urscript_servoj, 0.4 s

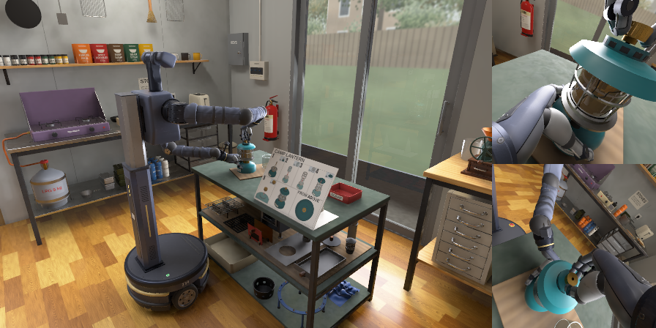R joints 84 34 -91 70 123 -73 -77, 570 -132 960, 0 0 -100, -27 96 0, 20, tips 16 30 124, 21 67 125, 4 63 125, -13 60 122, -28 62 109. L joints 18 -2 -51 77 -35 -43 124, 563 -122 787, 44 -69 -57, -85 -53 0, 96, tips 16 19 120, 21 -112 121, 4 -114 122, -12 -111 119, -28 -103 103. Torso joints 716. Base. Camera -607 -1649 1503, 57 74 -35, 79 -61 -1
servoj([1.4644, 0.6003, -1.5828, 1.2296, 2.1407, -1.2764, -1.3393]) # right
rq_move(203) # right
set_thumb([0.016, 0.030, 0.124]) # right
set_index([0.021, 0.067, 0.125]) # right
set_middle([0.004, 0.063, 0.125]) # right
set_ring([-0.013, 0.060, 0.122]) # right
set_little([-0.028, 0.062, 0.109]) # right
servoj([0.3089, -0.0308, -0.8931, 1.3479, -0.6191, -0.7521, 2.1664]) # left
rq_move(0) # left
set_thumb([0.016, 0.019, 0.120]) # left
set_index([0.021, -0.112, 0.121]) # left
set_middle([0.004, -0.114, 0.122]) # left
set_ring([-0.012, -0.111, 0.119]) # left
set_little([-0.028, -0.103, 0.103]) # left
set_torso([0.716])
set_base([0.000, 0.000, 0.0000])

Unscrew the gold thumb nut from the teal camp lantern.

servoj([1.4762, 0.3896, -1.6029, 0.9262, 2.1562, -1.6645, -1.8809]) # right
rq_move(242) # right
set_thumb([0.016, 0.046, 0.119]) # right
set_index([0.020, 0.058, 0.123]) # right
set_middle([0.004, 0.060, 0.124]) # right
set_little([-0.027, 0.061, 0.109]) # right
servoj([0.3093, -0.0363, -0.8934, 1.3307, -0.6324, -0.7416, 2.1773]) # left
set_thumb([0.012, 0.012, 0.121]) # left
set_index([0.020, -0.109, 0.122]) # left
set_middle([0.005, -0.107, 0.124]) # left
set_ring([-0.012, -0.106, 0.121]) # left
set_little([-0.029, -0.104, 0.102]) # left
set_torso([0.719])
set_base([0.000, 0.000, -0.0006])
